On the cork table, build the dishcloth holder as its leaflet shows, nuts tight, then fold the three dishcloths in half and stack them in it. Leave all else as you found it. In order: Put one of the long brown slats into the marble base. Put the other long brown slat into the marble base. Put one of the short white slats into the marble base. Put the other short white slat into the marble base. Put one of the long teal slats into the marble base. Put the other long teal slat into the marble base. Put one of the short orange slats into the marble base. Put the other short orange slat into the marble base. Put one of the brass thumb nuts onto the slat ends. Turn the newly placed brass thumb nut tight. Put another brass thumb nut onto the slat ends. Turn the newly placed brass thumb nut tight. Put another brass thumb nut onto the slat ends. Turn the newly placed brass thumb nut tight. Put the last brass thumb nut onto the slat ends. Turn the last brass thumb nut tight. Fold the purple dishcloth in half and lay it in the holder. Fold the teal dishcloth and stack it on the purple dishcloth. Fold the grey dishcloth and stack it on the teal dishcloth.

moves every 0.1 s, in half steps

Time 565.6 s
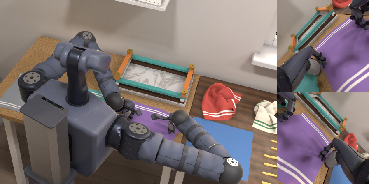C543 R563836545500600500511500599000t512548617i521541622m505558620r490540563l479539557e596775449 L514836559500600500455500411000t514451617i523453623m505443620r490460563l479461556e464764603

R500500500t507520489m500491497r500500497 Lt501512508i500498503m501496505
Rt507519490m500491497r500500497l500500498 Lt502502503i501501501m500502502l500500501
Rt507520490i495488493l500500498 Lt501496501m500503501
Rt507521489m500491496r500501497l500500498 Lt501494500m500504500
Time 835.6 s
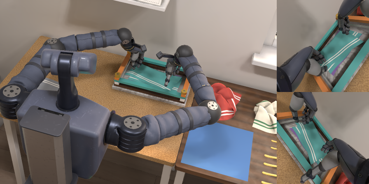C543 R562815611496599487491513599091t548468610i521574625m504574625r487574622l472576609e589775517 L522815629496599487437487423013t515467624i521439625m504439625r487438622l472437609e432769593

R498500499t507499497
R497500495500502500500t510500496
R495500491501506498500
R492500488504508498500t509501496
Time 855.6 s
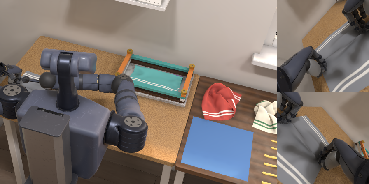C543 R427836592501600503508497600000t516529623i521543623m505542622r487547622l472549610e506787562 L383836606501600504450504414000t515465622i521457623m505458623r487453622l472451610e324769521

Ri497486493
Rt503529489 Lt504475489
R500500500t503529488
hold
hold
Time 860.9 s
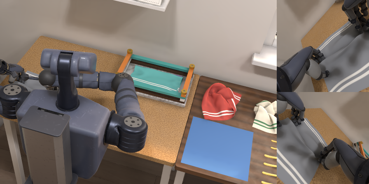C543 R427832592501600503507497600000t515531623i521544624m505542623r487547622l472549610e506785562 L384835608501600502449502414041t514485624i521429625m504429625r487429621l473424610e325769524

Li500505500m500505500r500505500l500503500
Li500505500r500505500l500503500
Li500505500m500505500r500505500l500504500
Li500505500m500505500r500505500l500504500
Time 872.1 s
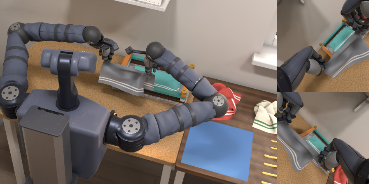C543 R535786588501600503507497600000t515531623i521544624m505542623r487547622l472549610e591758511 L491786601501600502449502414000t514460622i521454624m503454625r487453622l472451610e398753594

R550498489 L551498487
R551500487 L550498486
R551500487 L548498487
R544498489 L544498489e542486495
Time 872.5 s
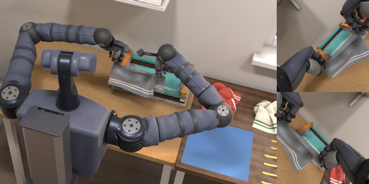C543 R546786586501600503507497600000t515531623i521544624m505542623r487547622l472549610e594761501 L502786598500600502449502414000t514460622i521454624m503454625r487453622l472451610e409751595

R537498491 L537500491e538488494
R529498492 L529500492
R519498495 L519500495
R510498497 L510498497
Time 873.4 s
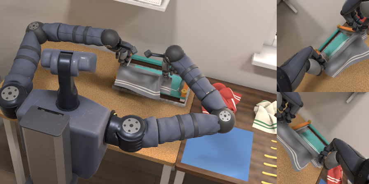C543 R552786584501600503507497600000t515531623i521544624m505542623r487547622l472549610e595762496 L508785597501600502449502414000t514460622i521454624m503454625r487453622l472451610e416750594

hold
hold
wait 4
R503500505 L503500505
R508498512501500498500 L508498512503500500500
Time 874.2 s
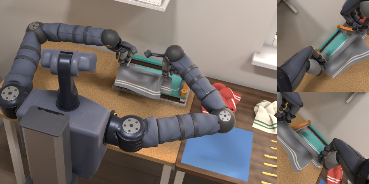C543 R552786585501600503507497600000t515531623i521544624m505542623r487547622l472549610e595762496 L508785598501600502449502414000t514460622i521454624m503454625r487453622l472451610e416750594

R516498518503500500500 L515498520506500499500
R523498526506500499500 L520498526506500499500
R528496530507500498500 L524496531506500499500
R529496534505500497500e497494510 L525496536507500498500
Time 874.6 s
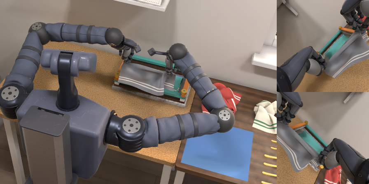C543 R557785590502600506507493600000t515531623i521544624m505542623r487547622l472549610e595762497 L512785603501600506449506414000t514460622i521454624m503454625r487453622l472451610e420750593

R530494536505500497500 L527496537508500496500
R527494537507500498500 L524498540508500496500
R521498537510500497500 L520498542511500496500
R518500542514500496500 L516500541514500496500
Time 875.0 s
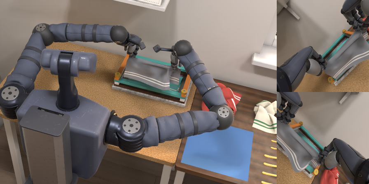C543 R563784599504599511507488599000t515531623i521544624m505542623r487547622l472549610e595762500 L518784612503599512449512415000t514460622i521454624m503454625r487453622l472451610e423751593

R515502542517500495500 L513500541514500496500
R512502543517500495500 L512502543515500494500e503500500
R514502544517502495500 L512502543517500495500
R514502544515500497500 L512500543517500495500
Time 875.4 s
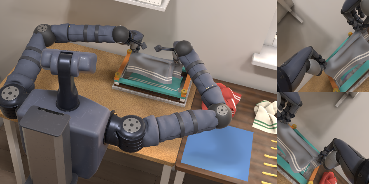C543 R566785609507597523507477597000t515532623i521544624m505543623r487547622l472549610e594764503 L521784622506597523449523417000t514460622i521454624m503454625r487453622l472451610e424752593

R512500543514500496500 L512502543515500494500
R512502543515500494500 L514502544515500494500
R514502544517500495500 L514502544514500496500
R515502542517500495500 L512502543514500496500
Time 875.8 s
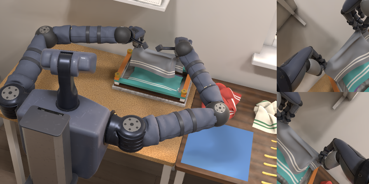C543 R569785619510594533505466594000t515532623i521544624m505543623r487547622l472549610e593766507 L524785632510594534450534420000t514460622i521454624m503454625r487453622l472451610e426754593

R513502541517500495500 L512502543517500495500
R512502543517500495500 L512502543517500495500e508506499
R512504543517500495500 L512504543515500494500e511506499
R515506542517500495500 L515506542516500492500
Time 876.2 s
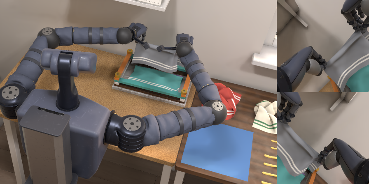C543 R572785629513589544504455589000t515532623i521545624m505543623r487547622l472549610e592768511 L527785642513589544452545425000t514460622i521454624m503454625r487453622l472451610e428756593

R515506542517500495500 L515508542518500494500
R514506544518502494500 L512506543518500494500
R512506543518502494500 L512506543517500495500
R512506543517500495500 L513508541517500495500
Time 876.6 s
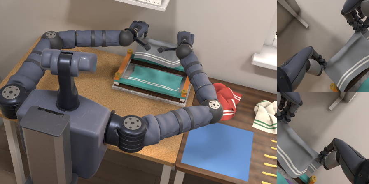C543 R575786639517582555502444583000t515532623i521545624m505543623r487547622l472549610e589772516 L530787652516582555454556431000t514460622i521454624m503454625r487453622l472451610e431760593

R513506538517500495500 L513506538517500495500
R512506533514500496500 L509504533514500496500e515512497
R507504523510500497500 L507502523511500496500e512506497
R505500517507500498500 L503500515
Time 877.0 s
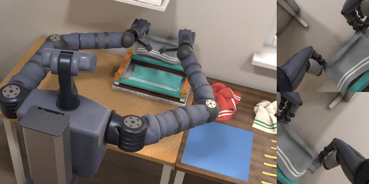C543 R578788647519576563501436577000t515532623i521545624m505543623r487547622l472549610e587776520 L532787660519575563455564437000t514460622i521454624m503454625r487453622l472451610e434763592

R501500508504500498500 L501502508504500498500
L500500503
hold
hold
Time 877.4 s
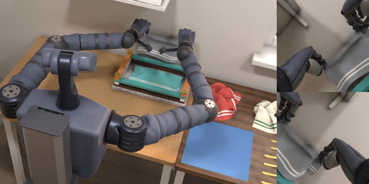C543 R578788648519574564500435576000t515532623i521545624m505543623r487547622l472549610e587776521 L533788661519574564456565438000t514460622i521454624m503454625r487453622l472451610e435764592

hold
hold
hold
hold
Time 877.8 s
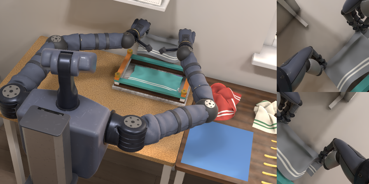C543 R578788648519574564500435576000t515532623i521545624m505543623r487547622l472549610e587776521 L533788661519574564456565438000t514460622i521454624m503454625r487453622l472451610e435764592

hold
hold
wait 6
R502500501501500498500 L500500503
R500502503504500498500 L502502504503500500500
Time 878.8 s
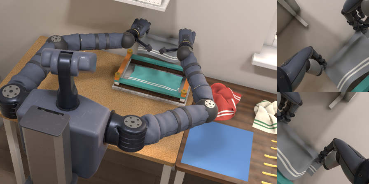C543 R578788648520574564500434575000t515532623i521545624m505543623r487547622l472549610e587777521 L533788661519574565456565438000t514460622i521454624m503454625r487453622l472451610e435764592

R501504506506500499500 L502504504504500498500
R502506507507500498500 L502506507507500498500
R504504508508500496500 L503504510507500498500
R503506510508500496500 L503504510508500496500
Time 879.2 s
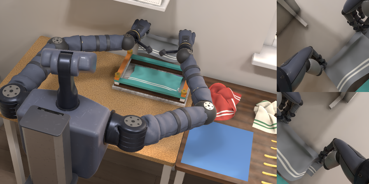C543 R579789650521570568498430572000t515532623i521545624m505543623r487547622l472549610e586780521 L533788663520571568457569441000t514460622i521454624m503454625r487453622l472451610e436766591

R501504508510500497500 L501504508508500496500
R501508506 L501508508507500498500
R502508504503500500500 L501510506
R500510503503500500500 L500510503
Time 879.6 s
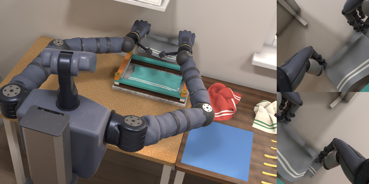C543 R579790652521567571498428569000t515532623i521545624m505543623r487547622l472549610e585783522 L534790665521567571458572444000t514460622i521454624m503454625r487453622l472451610e436768591

R502510501e495522503 L500510500
R500510500e493526502 L500510500
R500510500e494522501 L500512500
R500510500e494518501 L500512500
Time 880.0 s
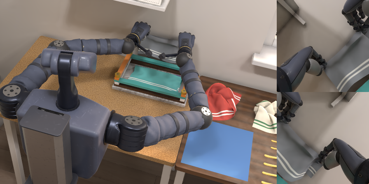C543 R579793652521567571498427569000t515532623i521545624m505543623r487547622l472549610e584788522 L534793665521567571458572444000t514460622i521454624m503454625r487453622l472451610e437770591

R500512500e494518501 L500512500
R500512500e494518501 L499508502
R500512500e494518501 L500510500
R500508500e494518501 L500510500
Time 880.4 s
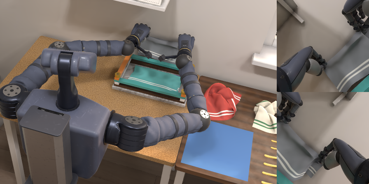C543 R579795652521567571498427569000t515532623i521545624m505543623r487547622l472549610e583792522 L534795665521567571458572444000t514460622i521454624m503454625r487453622l472451610e437771591

R498510499e494518501 L498510499
R500510500e494516501 L497510500
R500510500e493516502 L499512502
R500510500 L500510500
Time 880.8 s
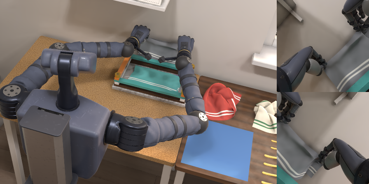C543 R579798652521567571498427569000t515532623i521545624m505543623r487547622l472549610e581796522 L534798665521568571458572444000t514460622i521454624m503454625r487453622l472451610e437773591

R500508500 L500506500
L500502500
hold
hold
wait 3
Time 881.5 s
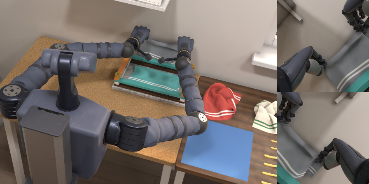C543 R579798652521567571498427569000t515532623i521545624m505543623r487547622l472549610e581796522 L534798665521567571458572444000t514460622i521454624m503454625r487453622l472451610e437773591

R500500497497500500500 L498500496499500502500
R498502493494500501500 L496502492496500502500
R496502489490502503500 L496504489492500501500
R494504485489500504500 L496506486488500503500
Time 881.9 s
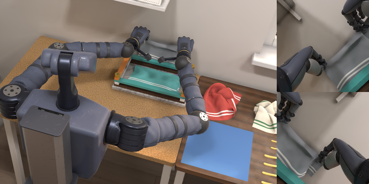C543 R579799650521571567499431572000t515532623i521545624m505543623r487547622l472549610e582795522 L533799663521571567457569441000t514460622i521454624m503454625r487453622l472451610e436773591

R494504482486500504500 L494506482486500504500e492482504
R495506481483500505500 L493506479485500506500
R493508479482500506500 L493508477483500505500
R493508479482500506500 L493508477483500505500
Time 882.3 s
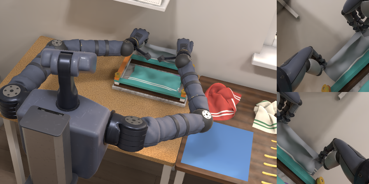C543 R577801645518579558502440580000t515532623i521545624m505543623r487547622l472549610e584790520 L532801658518579559455560434000t514460622i521454624m503454625r487453622l472451610e434770592

R493508479483500505500 L493510479485500506500
R493510479486500504500 L493510479485500506500
R493510479486500504500 L493510479485500506500
R493510479485500503500 L493510479486500504500
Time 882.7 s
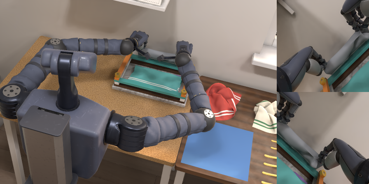C543 R576804641515586549504450586000t515532623i521545624m505543623r487547622l472549610e586787519 L530804653515586550453550428000t514460622i521454624m503454625r487453622l472451610e433768592

R493510479486500504500 L493510479486500504500
R493512479486500504500 L492512481486500504500
R493510479485500506500 L493512479486500504500
R492510481485500506500 L493510479486500504500
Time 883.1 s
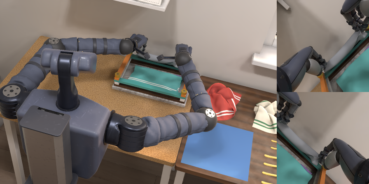C543 R574806636512591540506460591000t515532623i521545624m505543624r487547622l472549610e587785517 L529807648512591540451541423000t514460622i521454624m503454625r487453622l472451610e432768593

R493512479486500504500 L493510479486500504500
R493512479488500503500 L493510479486500504500
R493512479488500503500 L493512479486500504500e497494500
R493512479488500503500e501498498 L492512481488500503500e497494500
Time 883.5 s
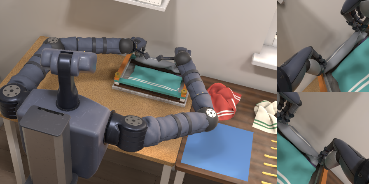C543 R573809631510595531506469595000t515532623i521545624m505543624r487547622l472549610e588784517 L528809644509595531450531419000t514460622i521454624m503454625r487453622l472451610e431768593

R493512479488500503500 L492512481489500504500
R493512479489498504500 L493514479489500504500
R493512479489498504500 L493512479489500504500
R493512479486500504500 L493512479489500504500
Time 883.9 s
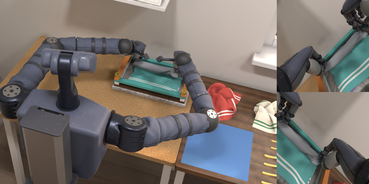C543 R571812626507597522506477597000t515532623i521545624m505543624r487547622l472549610e588784515 L526812639507597523450523417000t514460622i521454624m502454625r487453622l472451610e430768593

R495512481488500503500 L493512479489500504500
R495512481489500504500 L493512479488500503500
R493512479489500504500 L493512479488500503500
R493512479489500504500 L493514479489500504500
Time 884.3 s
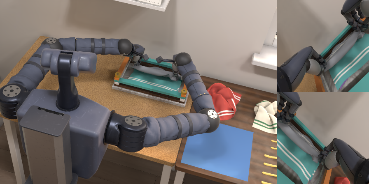C543 R570815621504599514507486599000t515532623i521545624m505543624r487547622l472549610e589783514 L525815634504599514449514415000t514460622i521454624m502454625r487453622l472451610e429769593

R493512479490500503500 L493514479490500503500
R493514479490500503500 L492514481492500504500
R492514481490500503500 L492514481492500504500
R493514479493500502500 L493514479493500502500
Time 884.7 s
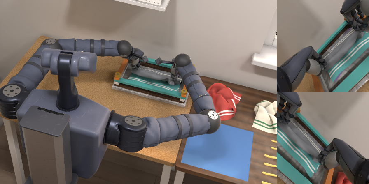C543 R568818617502600507507493599000t515532623i521545624m505543624r487547622l472549610e589783513 L523819629502600508449508414000t514460622i521454624m502454625r487453622l472451610e429770594

R493514479493500502500 L495514481493500502500
R493514479493500502500 L494514482493500502500e499496502
R495516481493500502500 L493514479493500502500e496496502
R495516481493500502500 L492514481493500502500e492504501
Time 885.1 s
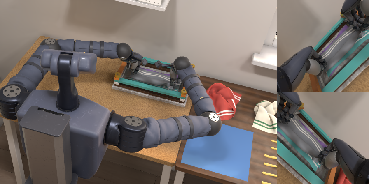C543 R567822612501600502507498600000t515532623i521545624m505543624r487547622l472549610e590784511 L522822625501600503449503414000t514460622i521454624m502454625r487453622l472451610e428770594

R494514482494500501500 L494514482
R494512485497500500500 L496512486497500500500
R496510489 L496510489
R498506493499500502500 L498506493499500502500
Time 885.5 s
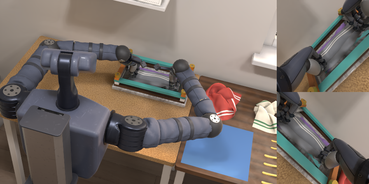C543 R566824609500600500507500600000t515532623i521545624m505543624r487547622l472549610e591784509 L521824622500600501449501414000t514460622i521454624m502454625r487453622l472451610e427772594

L498504496
hold
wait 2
R500496503 L502496501
R502492504501500498500 L502492504501500498500
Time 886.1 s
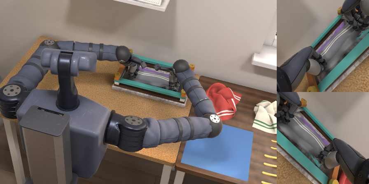C543 R566824609500600500507500600000t515532623i521545624m505543624r487547622l472549610e591784509 L521824622500600501449500414000t514460622i521454624m502454625r487453622l472451610e427772594

R502488507504500498500 L502488507504500498500
R503486510506500499500 L503486510504500498500
R503482512506500499500 L504482514504500498500
R504480514507500498500 L505480517506500499500
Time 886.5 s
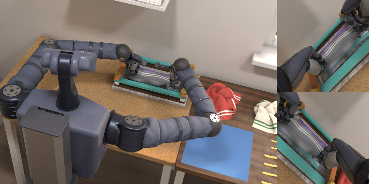C543 R567821611501600503507497600000t515532623i521545624m505543624r487547622l472549610e591784510 L522821624501600503449503414000t514460622i521454624m502454625r487453622l472451610e427770594

R505480517507500498500 L505480517507500498500
R506482518507500498500 L506480515505500497500
R506484518507500498500 L505482517505500497500
R506484518507500498500 L505486519507500498500
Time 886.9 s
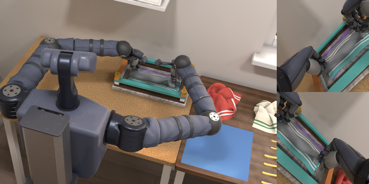C543 R568817615502600508507492599000t515532623i521545624m505543624r487547622l472549610e590783511 L523817628503600508449508414000t514460622i521454624m502454625r487453622l472451610e428769594

R505486519508500496500 L505488519508500499500
R507488521508500496500 L507488521508500499500
R507490521507500498500 L507490521507500498500
R505490522508500499500 L505490522508500496500
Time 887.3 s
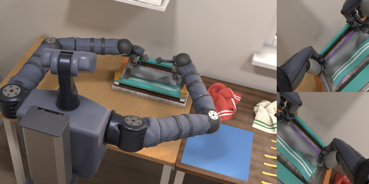C543 R570815620504599514507486599000t515532623i521545624m505543624r487547622l472549610e589783513 L524815633504599513449513415000t514460622i521454624m502454625r487453622l472451610e429768594

R505490522510500497500 L505490522508500496500
R507492521508500496500 L507492523508500496500
R507492523508500496500 L507492523510500497500
R507492523508500496500 L507494521508500499500
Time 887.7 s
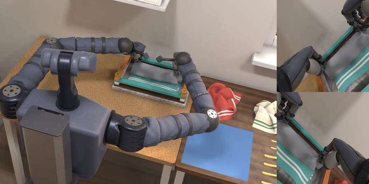C543 R571813625506598520507480598000t515532623i521545624m505543624r487547622l472549610e588783515 L526813638506598520449520416000t514460622i521454624m502454625r487453622l472451610e430768593

R507494523510500497500 L507494523510500497500e507494498
R508494522510500497500 L507494523510500497500
R508496522510500497500 L507494523511500496500
R507498523511500496500 L505498522511500496500
